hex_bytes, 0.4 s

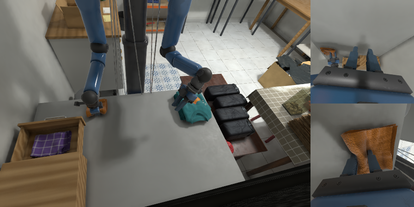R -293 880 551, -7 97 25, -27 -26 93, 31. L 186 690 489, -48 82 -31, 35 -15 -92, 27. Base. Camera 900, 8 81 59, 99 -10 0

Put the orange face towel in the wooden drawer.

7F88248137B97F47FBBFA800800800800800800B79800800800
